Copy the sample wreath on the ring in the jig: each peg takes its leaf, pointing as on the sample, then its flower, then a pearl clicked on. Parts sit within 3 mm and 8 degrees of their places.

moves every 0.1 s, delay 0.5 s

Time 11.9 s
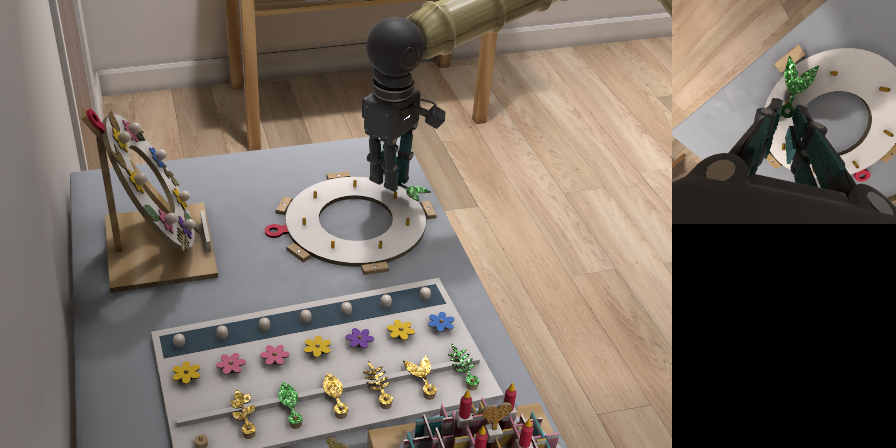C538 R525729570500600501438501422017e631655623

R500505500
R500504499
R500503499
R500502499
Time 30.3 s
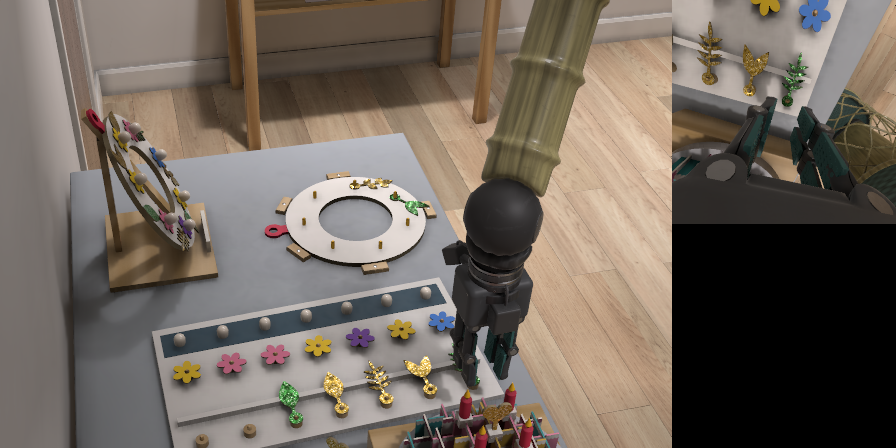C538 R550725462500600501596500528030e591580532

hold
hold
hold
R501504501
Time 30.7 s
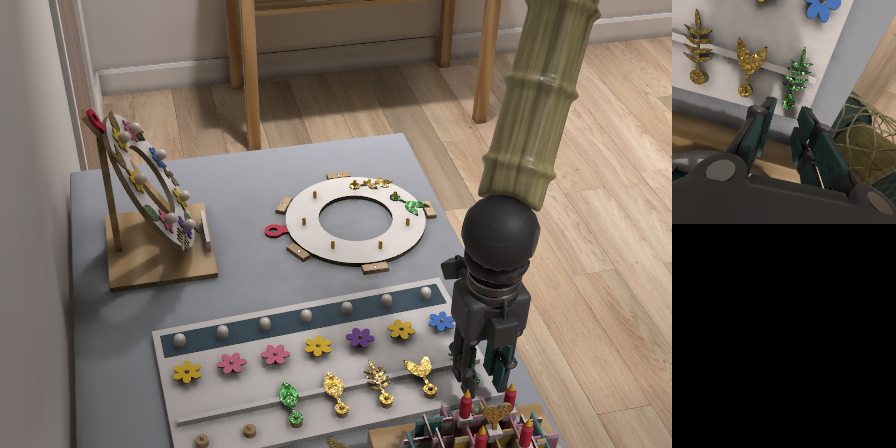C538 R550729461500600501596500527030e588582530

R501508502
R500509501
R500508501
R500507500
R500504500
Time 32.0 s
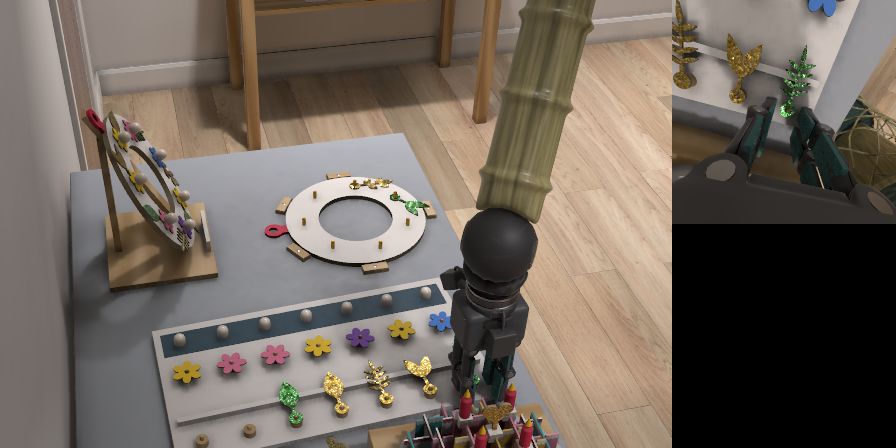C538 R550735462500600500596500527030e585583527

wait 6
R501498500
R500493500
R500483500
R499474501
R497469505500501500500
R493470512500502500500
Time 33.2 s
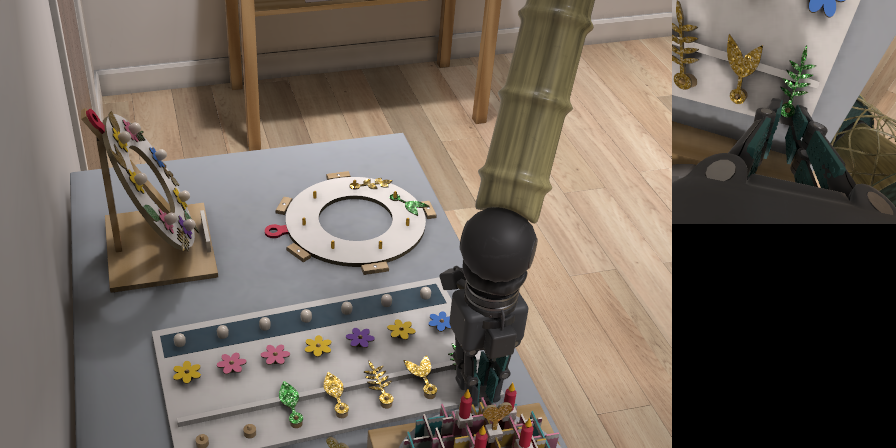C538 R550735462500600500596500527017e585583528

R486479526500505500500
R478489540500508500500
R471496552500511500500
R468499559501513500500
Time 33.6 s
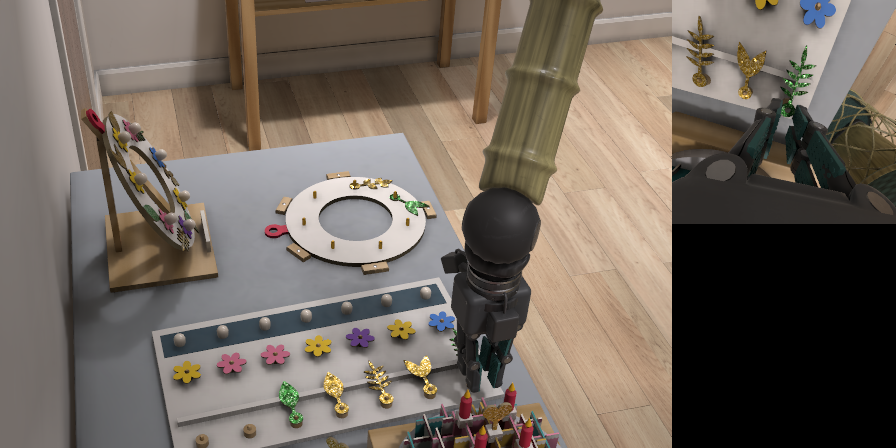C538 R550726463500600500596500527017e589581532

R466500562501513500500e509513534
R466500563502513500500e508514532
R465501563502513501500e506513528
R465500562501513501500e505512524
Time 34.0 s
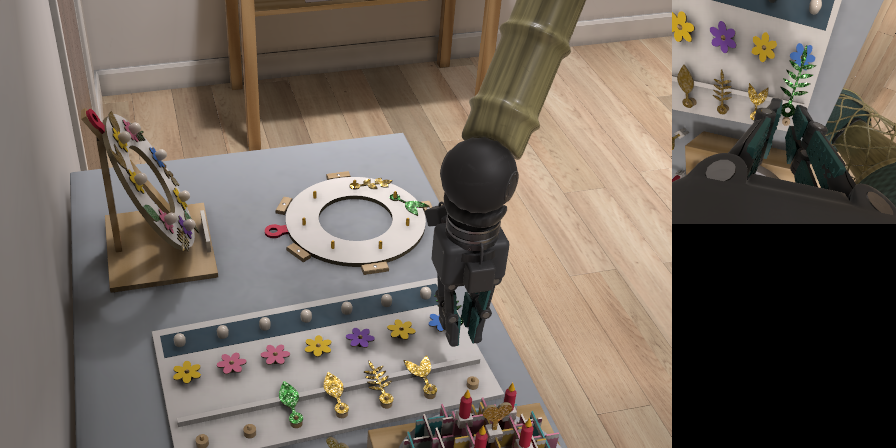C538 R543718476500600500598500518017e596581545

R466500562501513501500e503513522
R466500563501513501500e501514519
R465500564501513500500e499515517
R465501562501513500500e496517515
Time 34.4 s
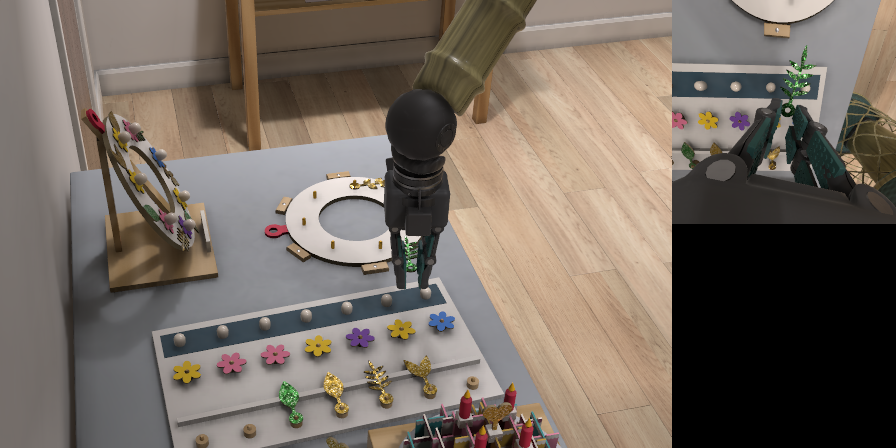C538 R528718502501600500600499499017e600587561

R466502561502513501500e494517513
R467503560502512501500e491518512
R471508552501511501500e488518509
R477514541501509501500
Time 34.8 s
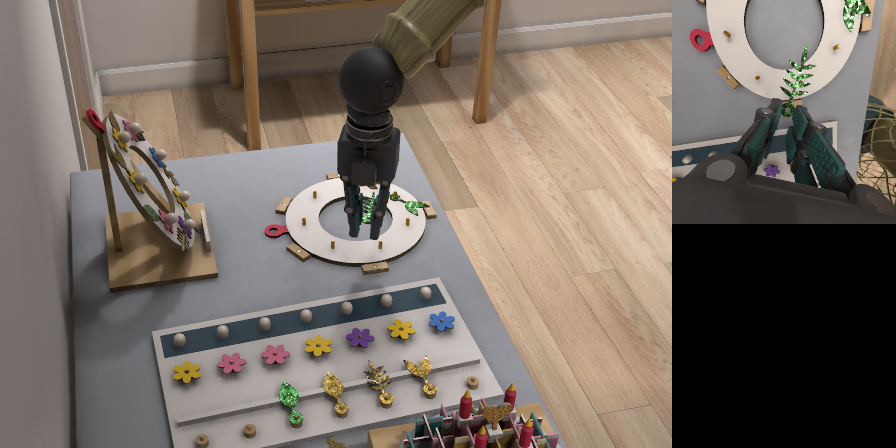C538 R513718529500600499598500480017e602593572

R485519526501505501500
R493521512501502500500
R497519503501501500500
R499515500
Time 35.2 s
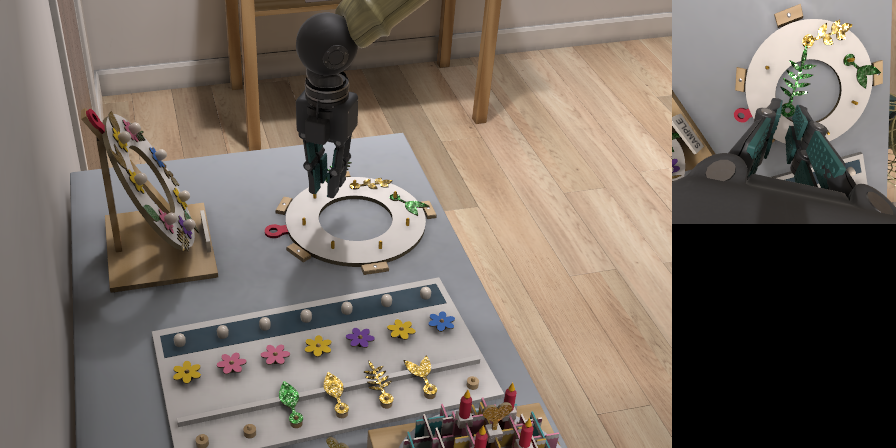C538 R498719555500600500593500462017e599601579

R500509499
R500505499
hold
hold
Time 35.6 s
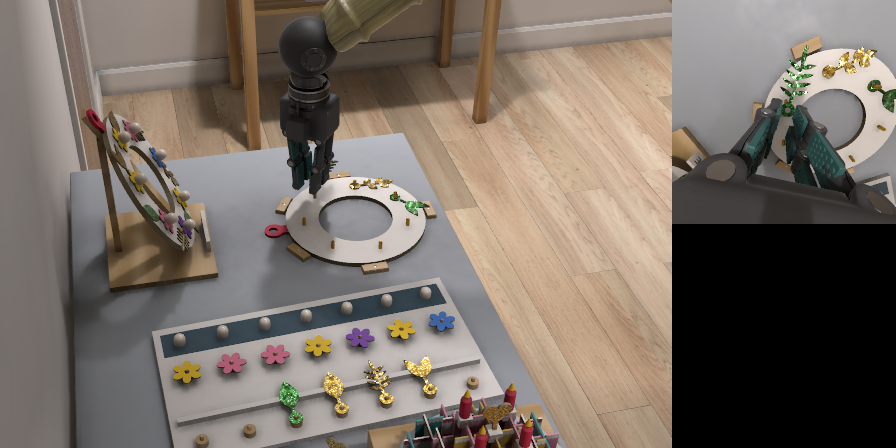C538 R493727565501600500590499456017e594608581

hold
hold
hold
R501501500
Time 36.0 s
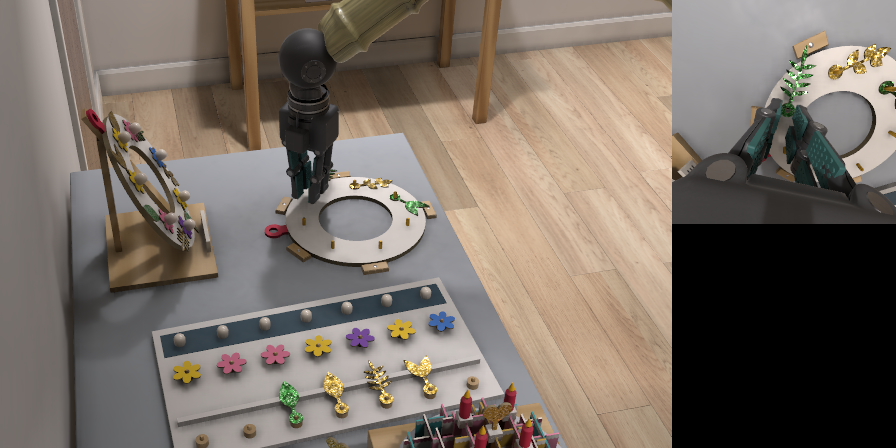C538 R492731564500600500590500456017e592610581

R501503500
R500505500500501500500
R500505499
R500504499
R500504499
R500504500
R500504500
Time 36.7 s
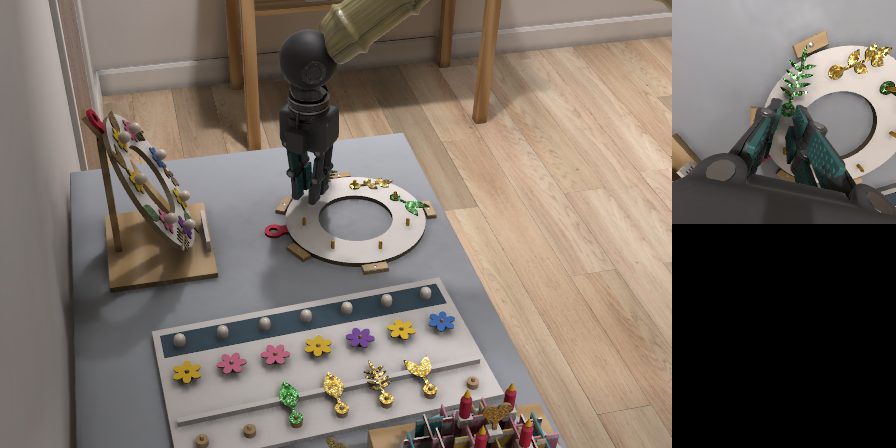C538 R492732565500600500590500456017e592610581

hold
hold
R501500499
hold
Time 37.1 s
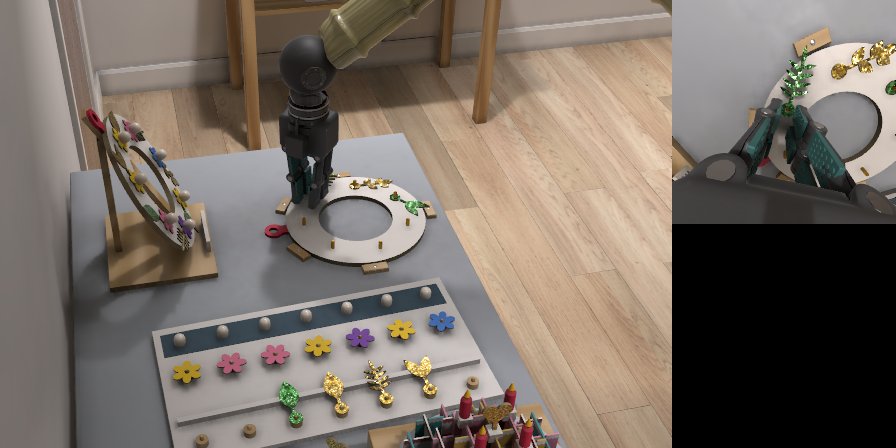C538 R492734564500600500589500455017e591611581

hold
R500499500500500500510
R500499500500500500509
hold
hold
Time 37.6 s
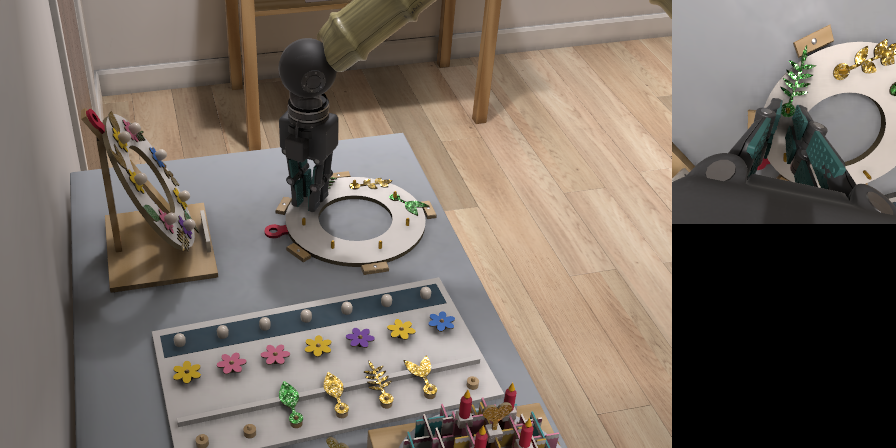C538 R492735564500600500589500455017e591612581

hold
hold
R500497499
R500492499500500500504
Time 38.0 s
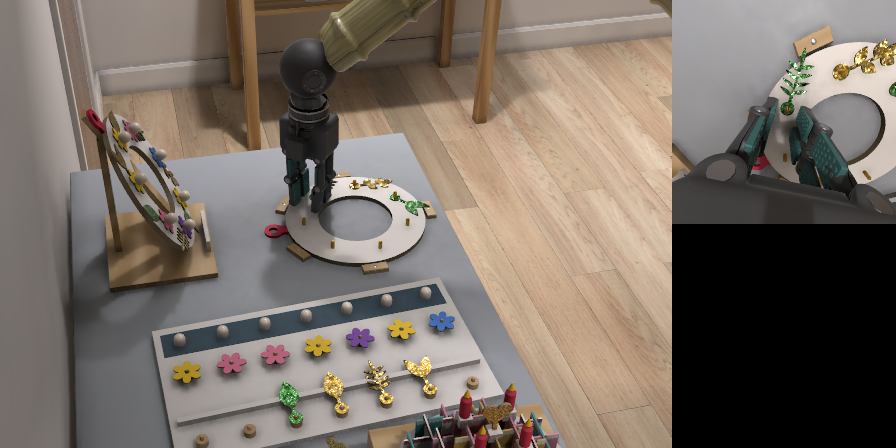C538 R492735565500600500589500455027e591612581

R500483499
R500474499
R500468494500499500500
R502468486500497500500
R503476471500495500500
R505487456500492500500
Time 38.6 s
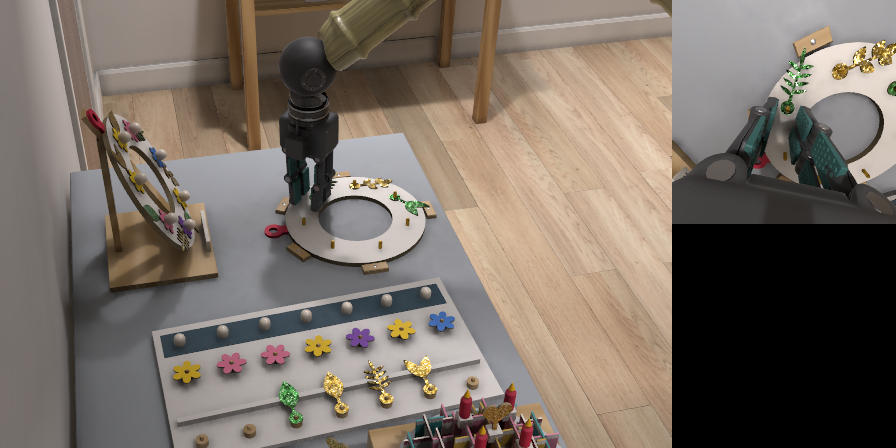C538 R492734564500600500589500455028e591611581

R505495442500489500500
R507498433500488500500
R508500430500487500500
R508500429500487500500
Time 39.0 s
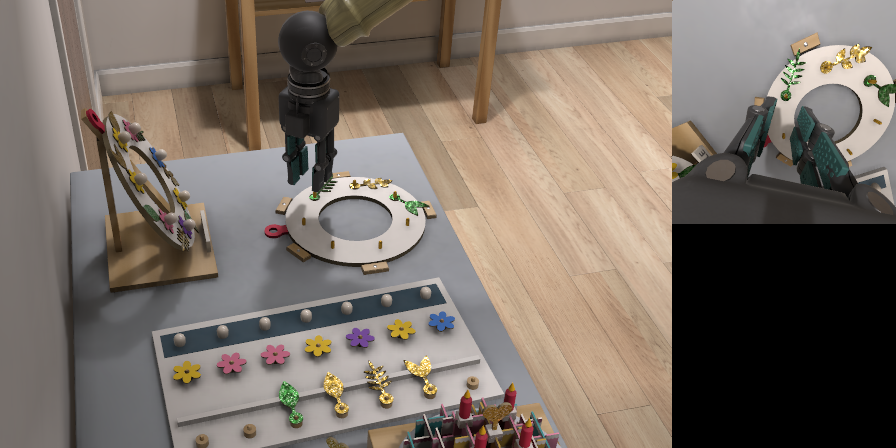C538 R493721562500600500590500457030e596606580

R508500429499487499500
R507500430499487499500
R507500429499486500500
R508500429499486500500
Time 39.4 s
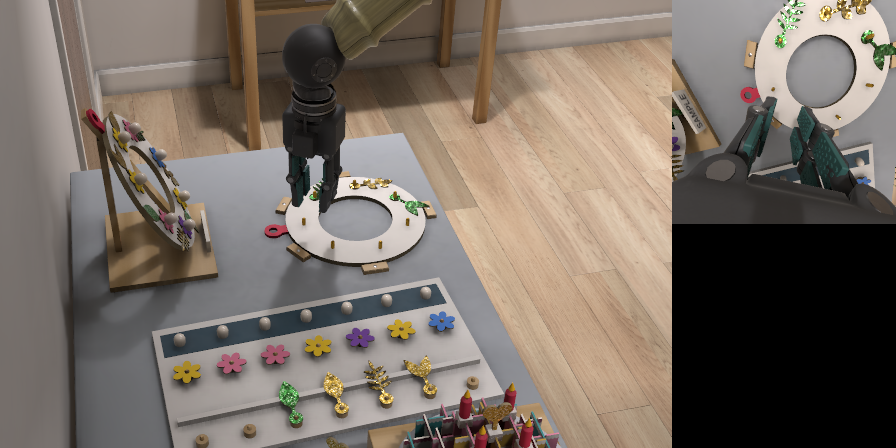C538 R495718539500600501595501470030e593600572

R508500430499487500500
R507501430499487500500
R507502431499487500500
R507504433499488500500
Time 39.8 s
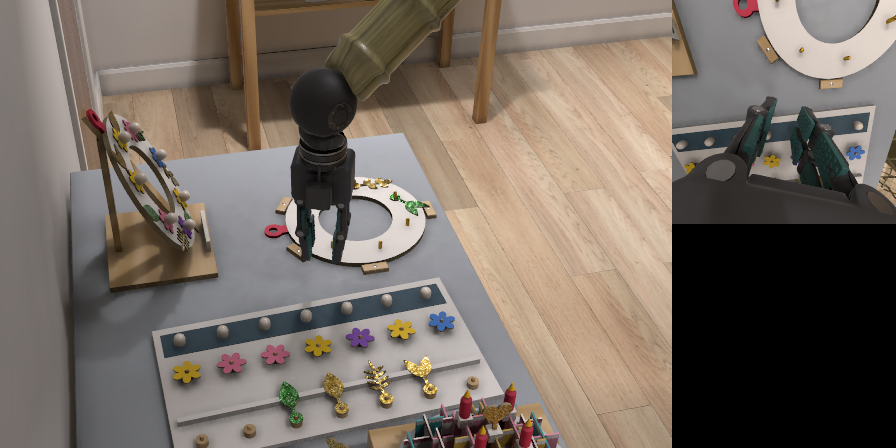C538 R499718509500600501599500489030e586596559

R506508443499490500500
R505513456499492500500
R503517473499494500500
R501518487
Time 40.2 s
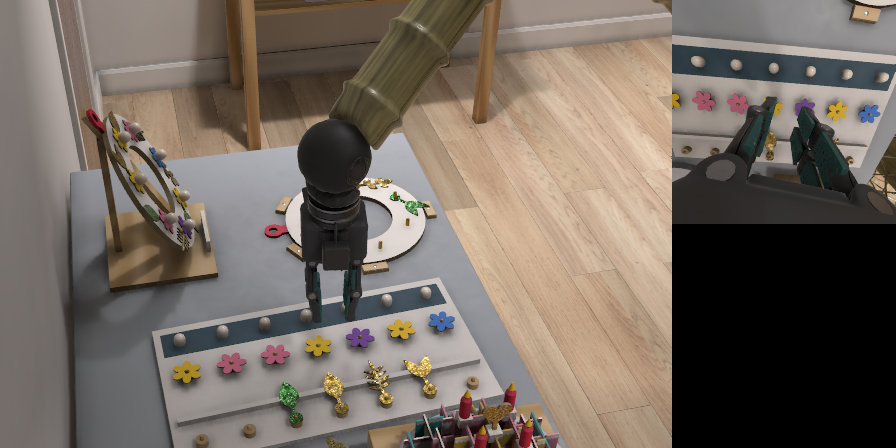C538 R503718479500600501600500510030e579594543

R500516496
R501513499
R501508500500500500500
R500504500
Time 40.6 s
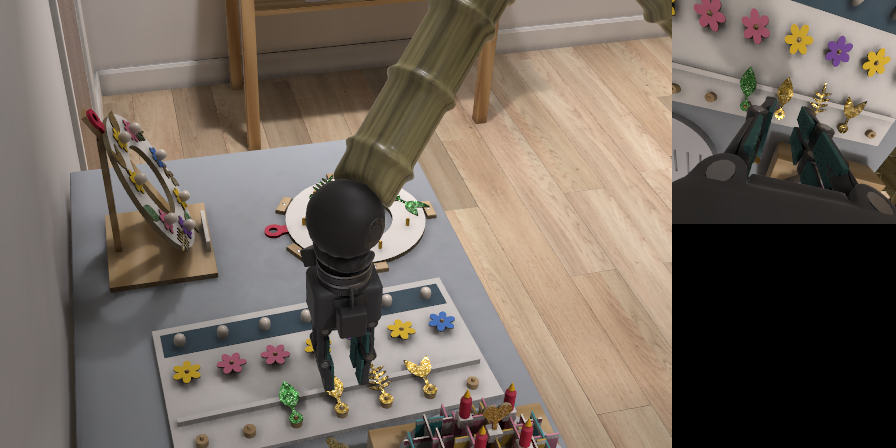C538 R506722455500600501597500525030e571596528

hold
hold
hold
R500504499
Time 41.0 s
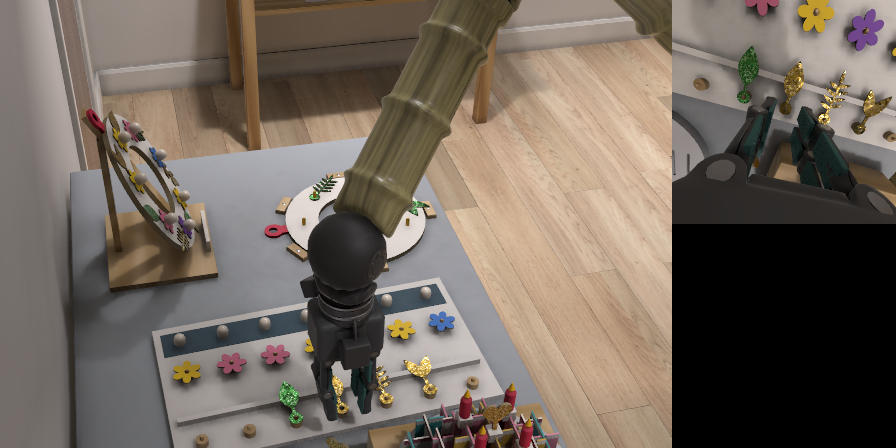C538 R507729451500600500596500527030e567599525

R500508499
R500509499
R500508499
R500507499
R500505500
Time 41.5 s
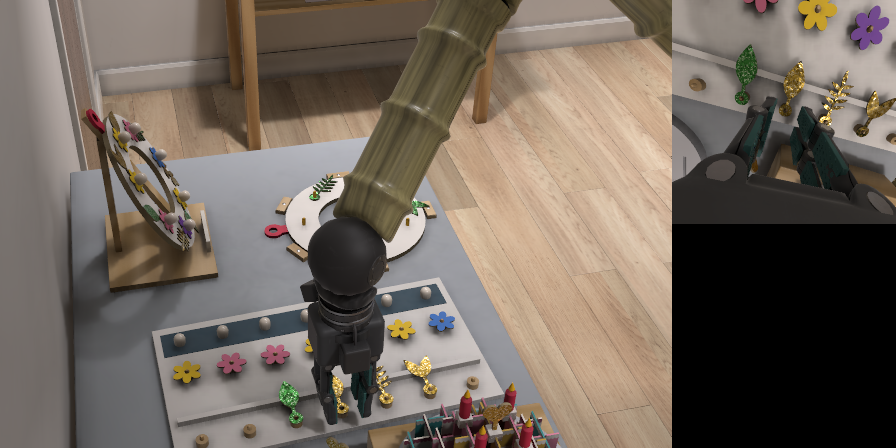C538 R507730451500600500596500527030e567600524

R500502500
hold
R500500500500500500484
R500500500
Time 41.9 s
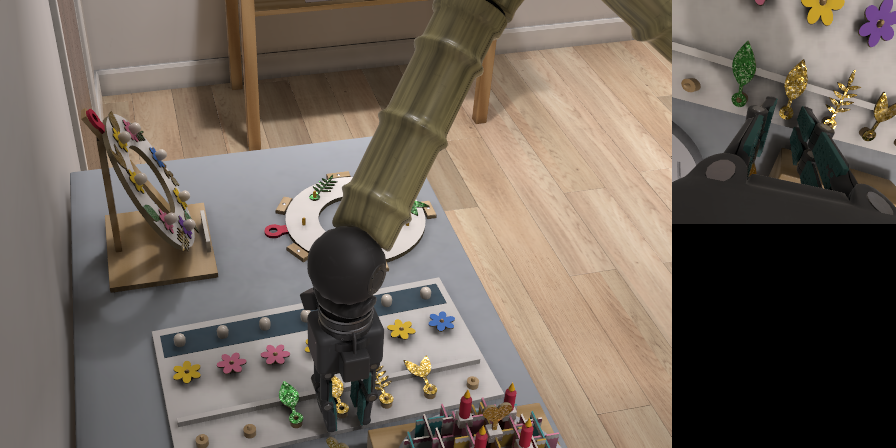C538 R507733451500600500596500528030e565601523

hold
hold
hold
hold
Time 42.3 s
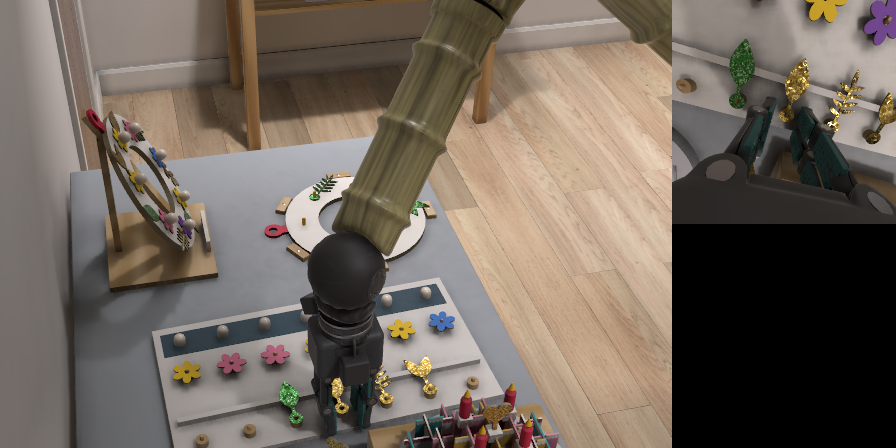C538 R507735451500600500596500527030e565602523

R500497500500500500496
R500493500
R500483500
R500475500
R499470504
R498470512
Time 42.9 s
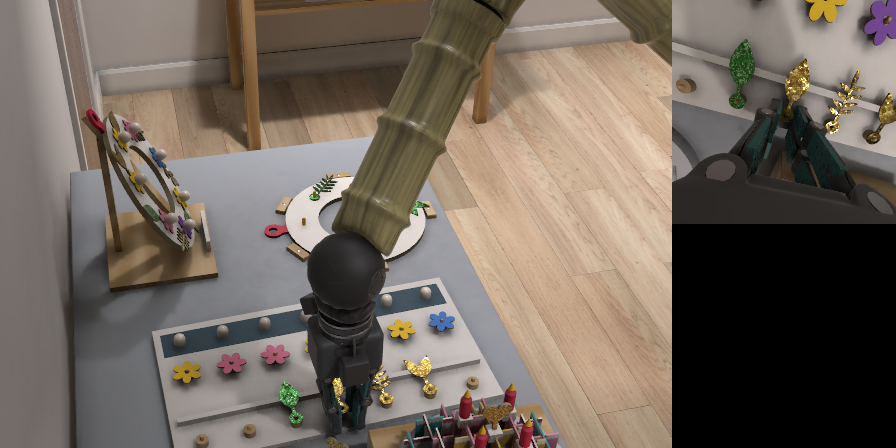C538 R507735451500600500596500527017e565602523

R496478528500499500500
R494487543500498500500
R492495556500497500500
R491499565501497500500
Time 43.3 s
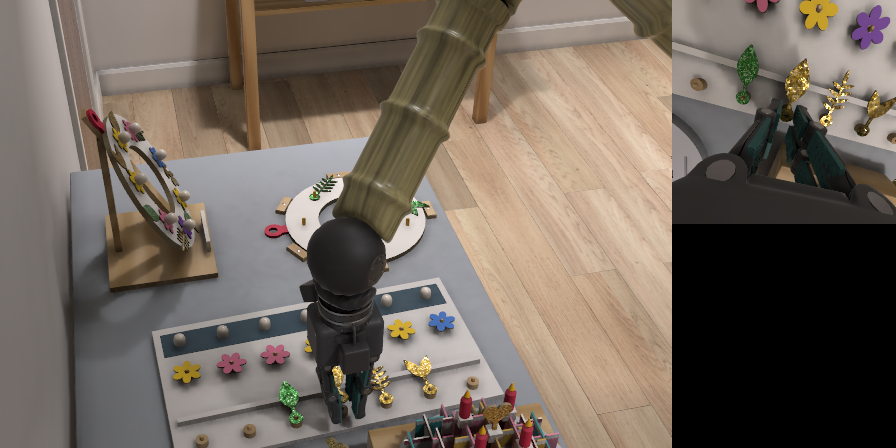C538 R507728451500600500596500527017e567599525

R490500569501497500500
R490499569500497500500
R490499569501497500500
R490500569501497500500
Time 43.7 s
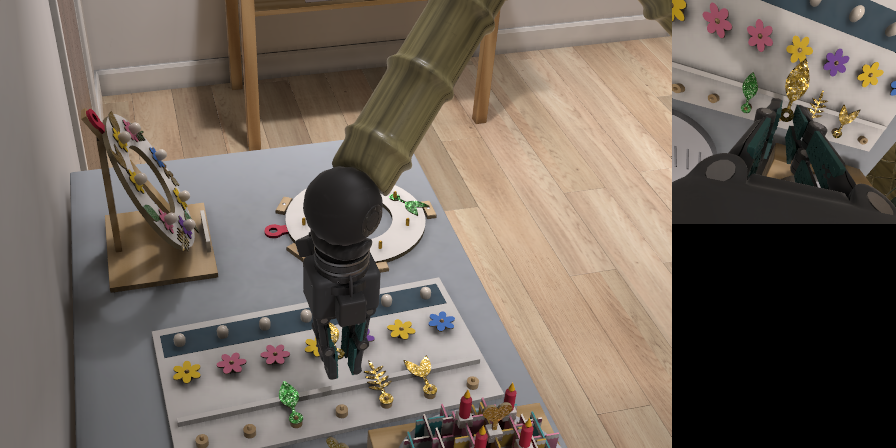C538 R505718462500600500596500529017e573596535

R490500569501497500500
R490500569501497500500
R491501568501497500500
R491503565501497500500
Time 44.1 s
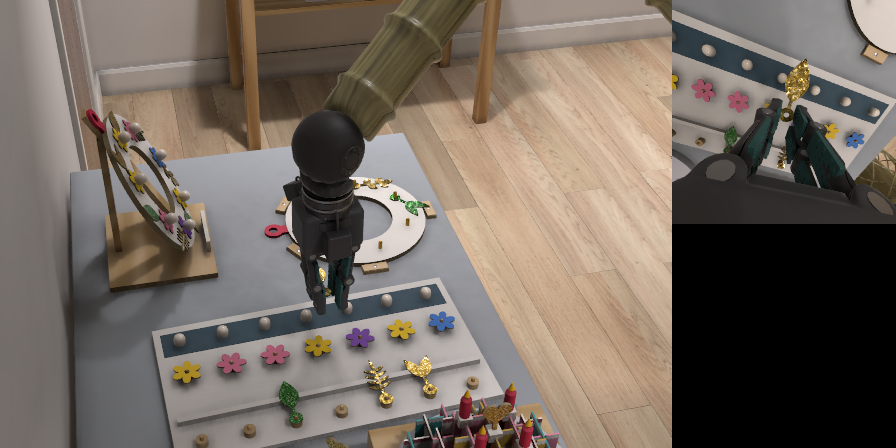C538 R500718491500600500594500534017e580600556

R492509555
R493514542501498500500
R496519525
R498520511
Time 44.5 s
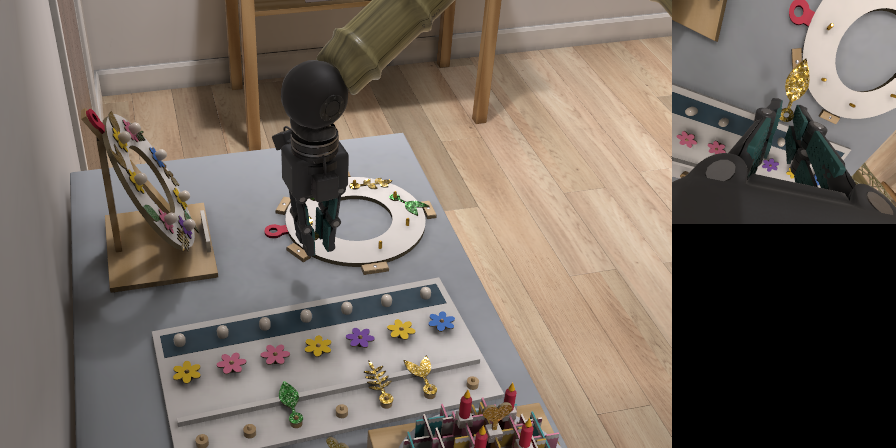C538 R495718520500600500593500538017e588607574

R500518503
R500514500
R500509499
R500504499
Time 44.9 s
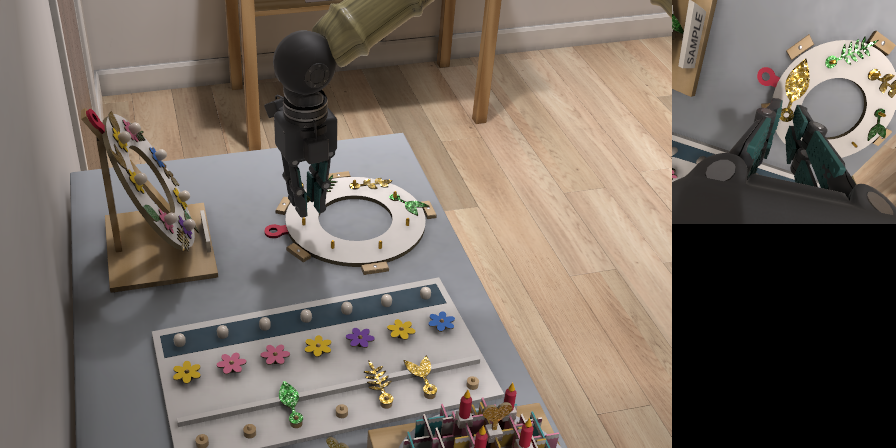C538 R492722544500600500591500541017e592614585

R500501499
hold
hold
R500501499500499500500
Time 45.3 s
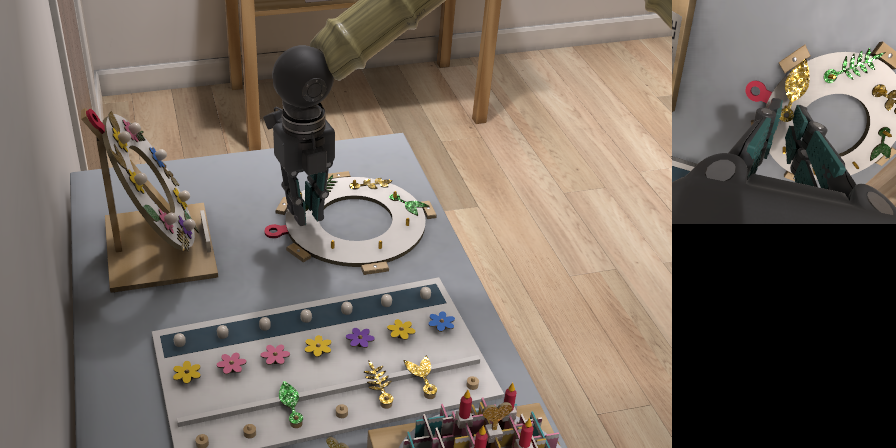C538 R491730548500600500591500542017e591618586

R501503499
R501504500500498500500
R500504500
R500504500
R500504500
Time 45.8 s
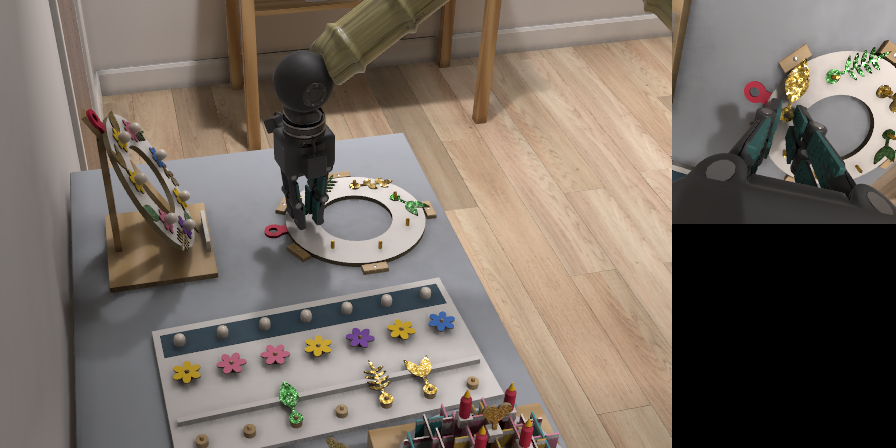C538 R491731548500600500591500542017e590618586

R500504500
R500504499
R500504499
R500505500
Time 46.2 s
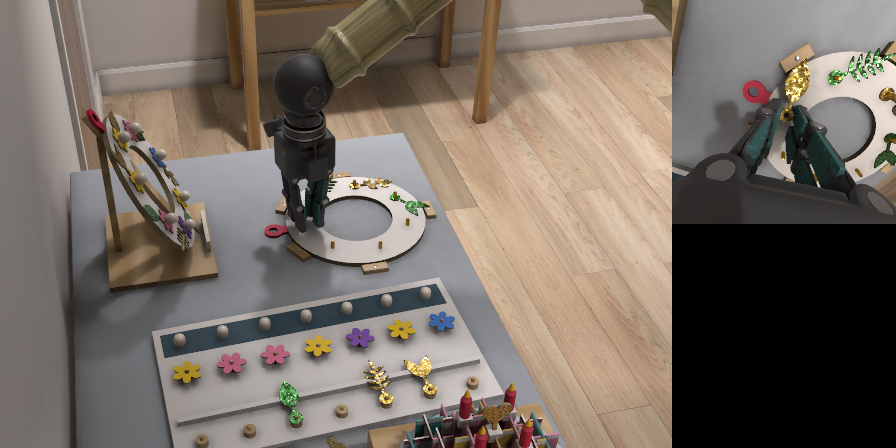C538 R491732548500600500590500544017e590619586

hold
hold
hold
R500500499
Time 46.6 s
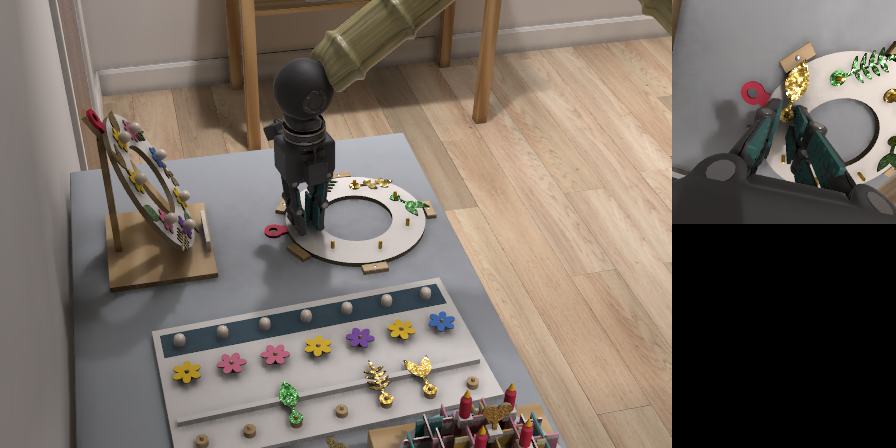C538 R491734548500600500590500544017e589620586

hold
R500500499500500500510
R500499500500500500509
hold
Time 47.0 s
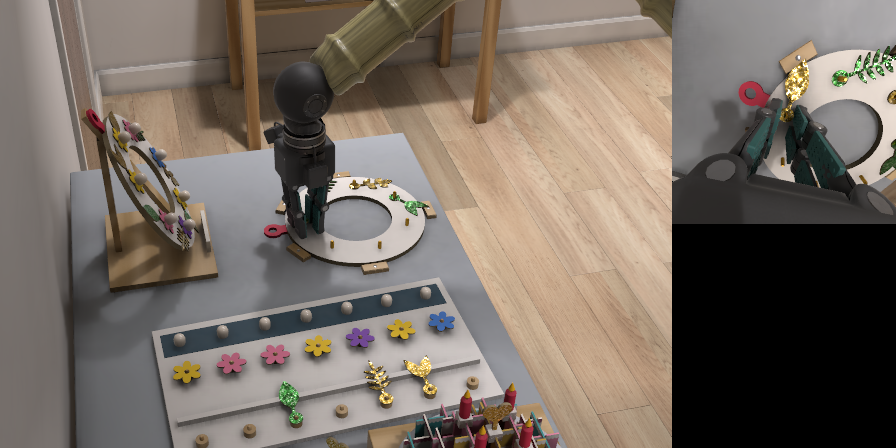C538 R491735548500600500590500544017e589620586

hold
hold
hold
R501497499
R500492499500500500504
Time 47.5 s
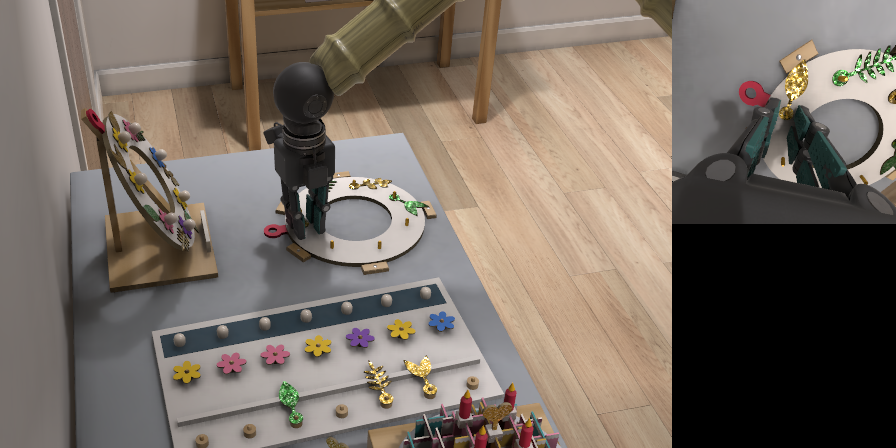C538 R491735548500600500590500544027e589620586

R500482499
R500473499
R503468494
R506468487
R512476472500501500500
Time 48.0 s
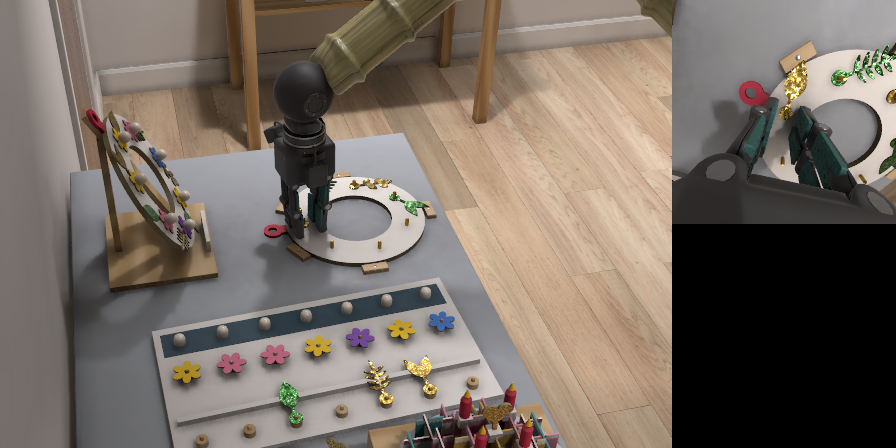C538 R491735548500600500590500544026e589620586

R518485458500503500500e503478484
R525494446500503500500
R528498439500503500500
R530500436500503499500
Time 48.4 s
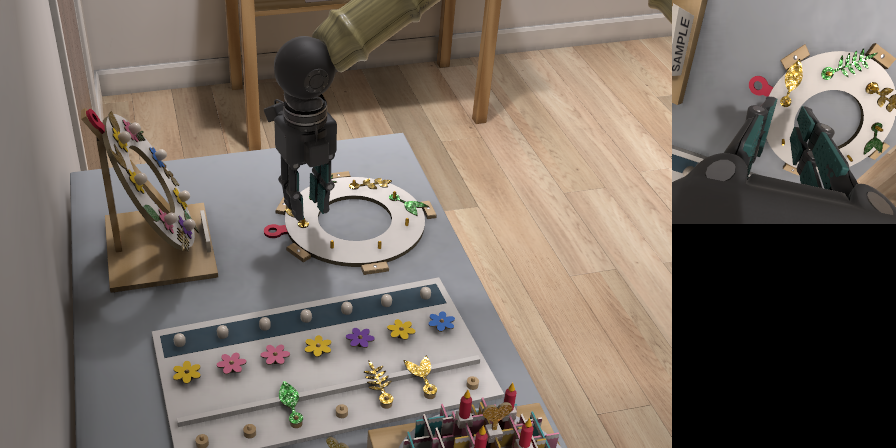C538 R492723546500600500590500544030e592616586

R530500436500503499500
R530500435499504500500
R531499435499504500500
R531499435499503499500
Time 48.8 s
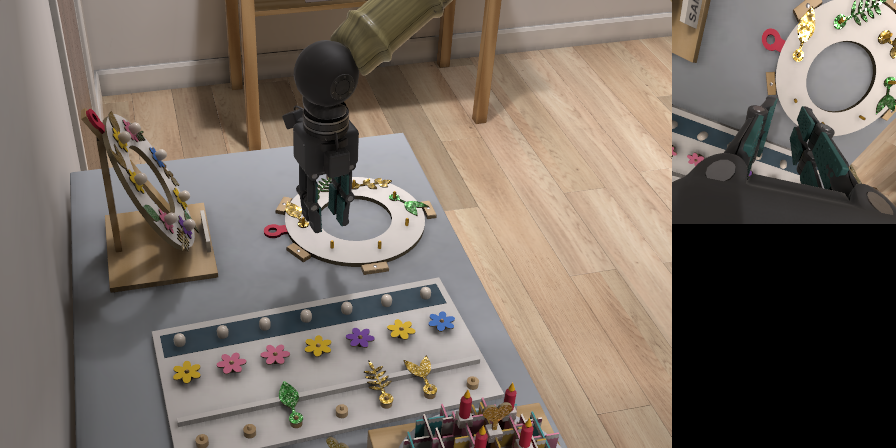C538 R501718527499600501591500540030e594607580

R530500435499503499500
R529502436499503500500
R529503437499503500500
R525508446499503500500
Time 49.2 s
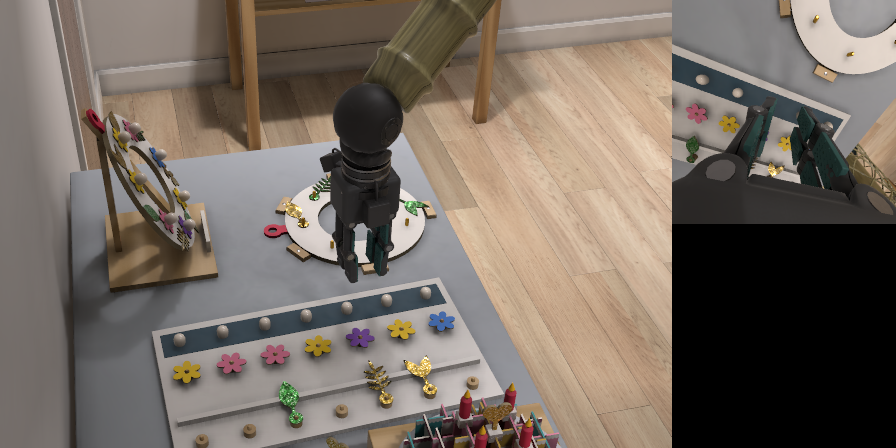C538 R515718500499600501594500535030e592597567

R519513458
R512517473499501499500
R506519487
R502517495
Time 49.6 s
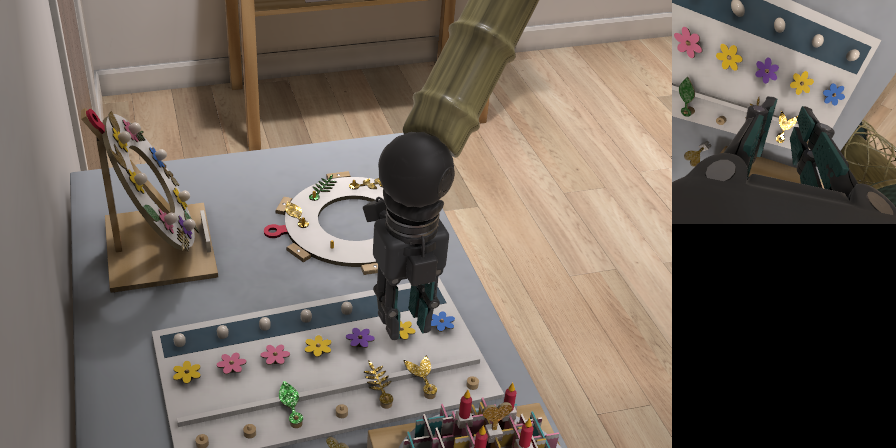C538 R528719473499600501595500531030e588589549

R500514499
R500509500
R500504500
R500501500
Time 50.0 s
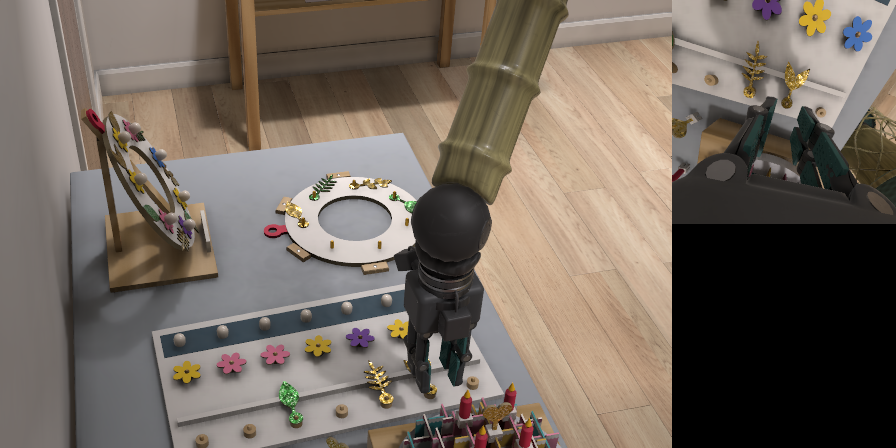C538 R536725458500600501596500528030e583586532

hold
hold
hold
R500503500
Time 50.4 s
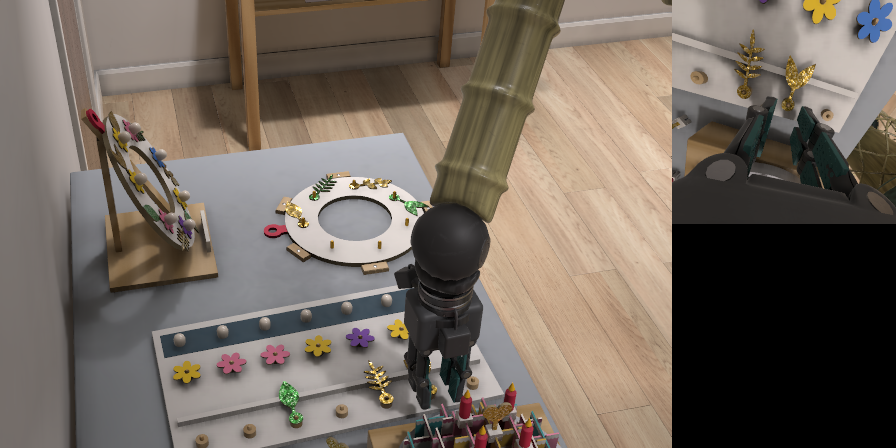C538 R536730458500600501596500528030e580588530

R500507500
R500509500
R501507500
R501505501
R500504500
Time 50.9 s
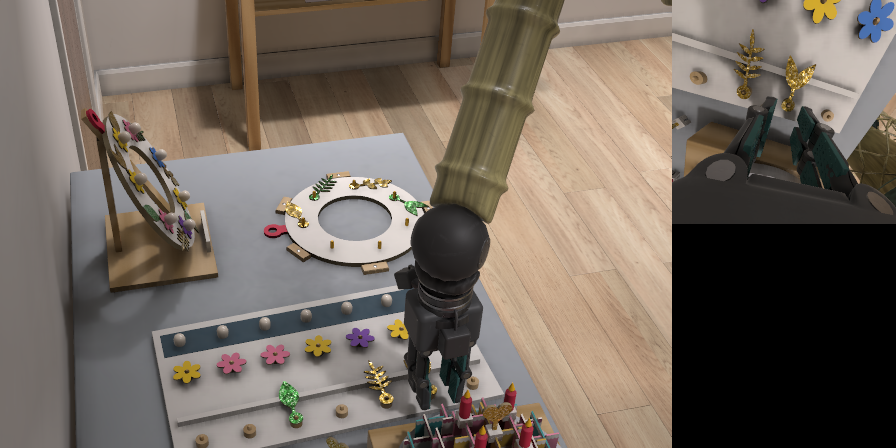C538 R536730458500600500596500528030e580588529

hold
R500501500
R501500500500500500484
hold
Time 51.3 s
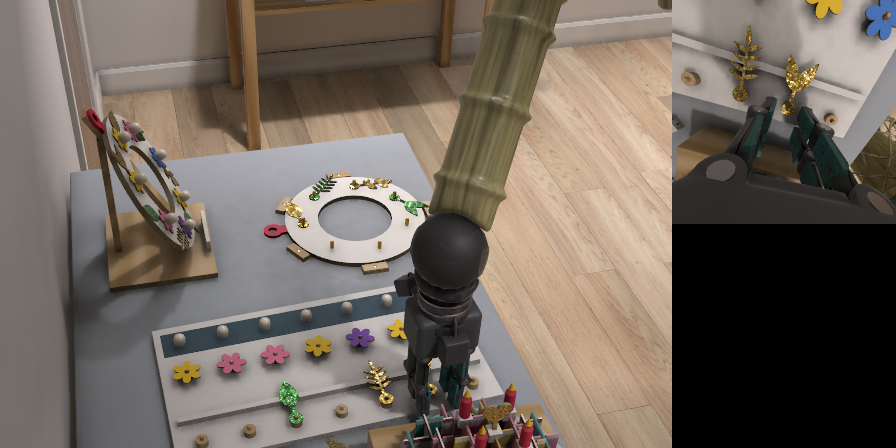C538 R536733458500600500596500528030e578589528

hold
hold
R500500500
R500500500500500500496
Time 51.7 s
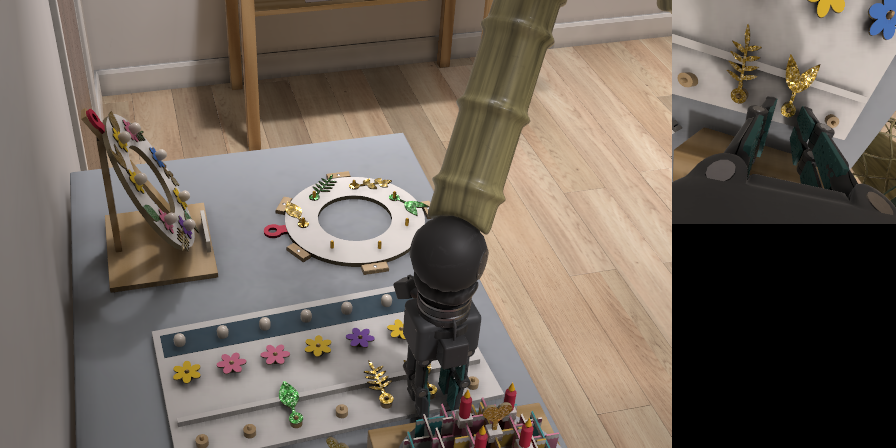C538 R536734458500600501596500528030e577590528

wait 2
R500497500
R500493500
R500484500
R500475501
R498470504500499500500
R495470511500496500500
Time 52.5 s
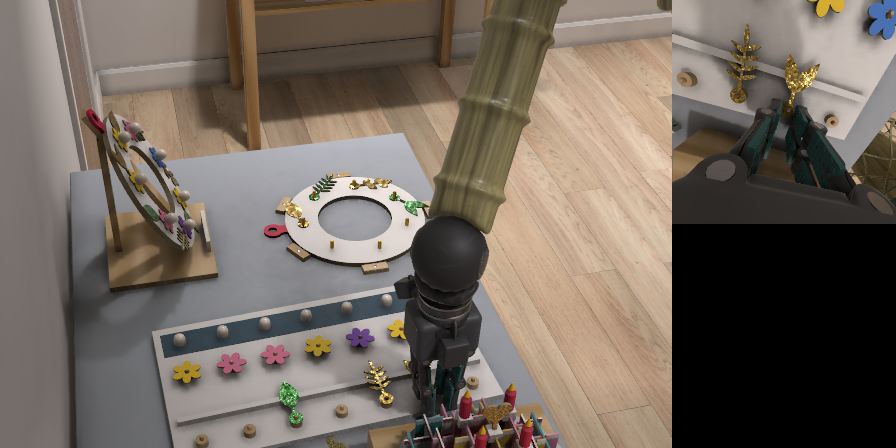C538 R536734458500600500596500528017e577590528

R490479526500490500500
R485488540500484500500
R480496553500480500500
R476499562501476500500
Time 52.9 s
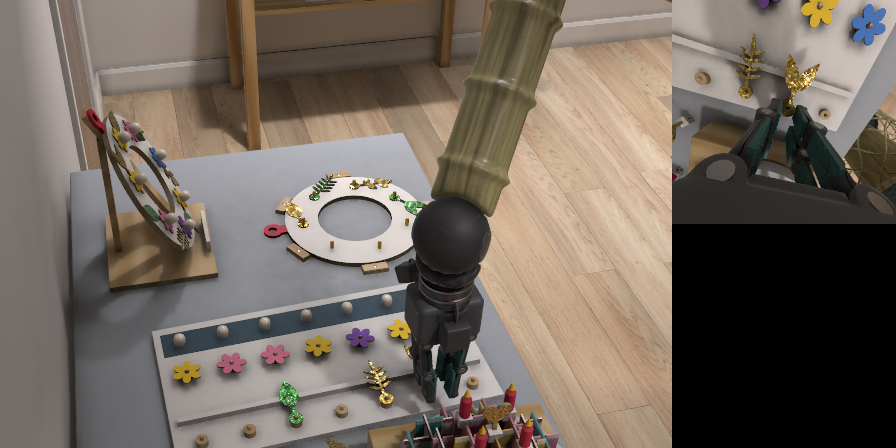C538 R536726458500600500596500528017e581587531

R476500565501475500500
R475500566501475500500
R475500565501475500500
R476500565501474500500
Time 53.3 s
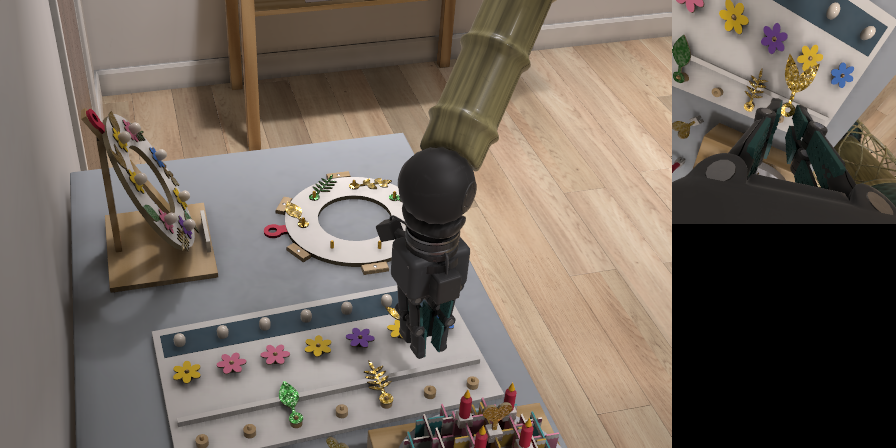C538 R531718471500600500589500545017e587588546

R476502565501474500500
R477505563501476500500
R480510552501480500500
R484514540501484501500
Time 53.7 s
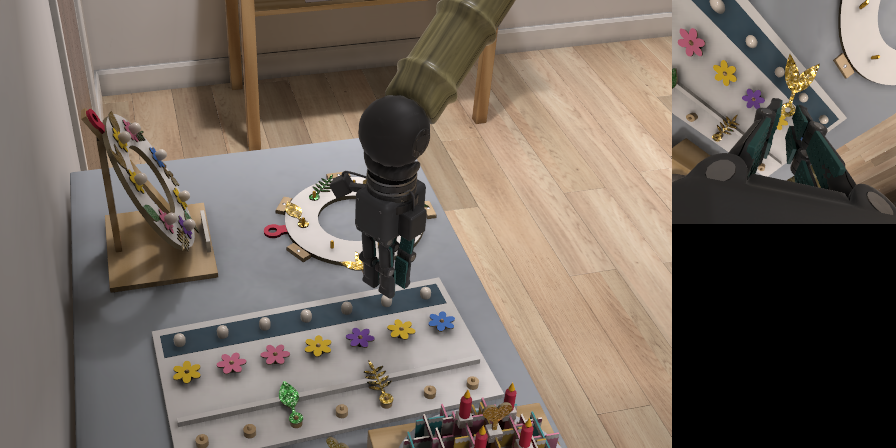C538 R520718499500600500567500574017e592601571

R490518524501490501500
R495520511501495501500
R498518503
R500515500
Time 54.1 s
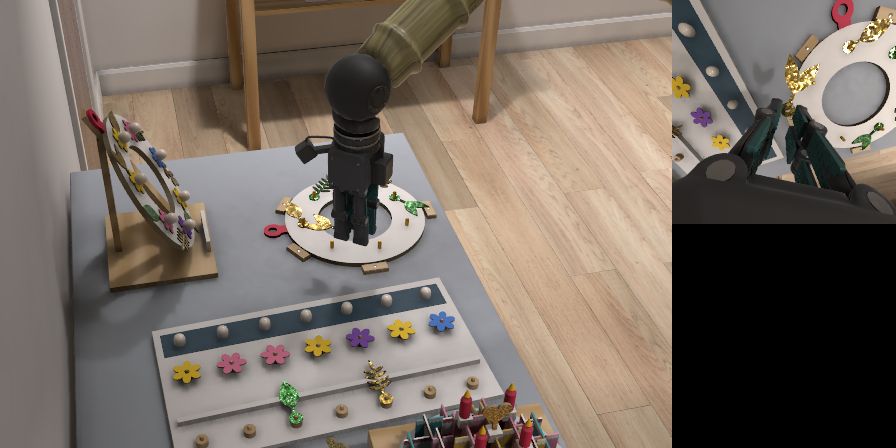C538 R509719526501600499536500593017e598614588

R501509499500500500500
R501504499
R500501499
hold
